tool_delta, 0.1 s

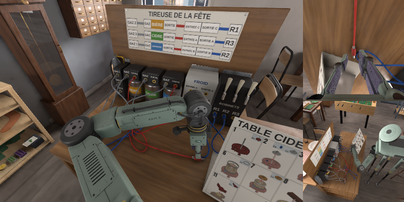R 189 494 289, 22 97 -5, 16 1 99, 30. Base. Camera 564, 0 63 78, 100 0 0

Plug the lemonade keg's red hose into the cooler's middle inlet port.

R501500506500500500500 B500500500
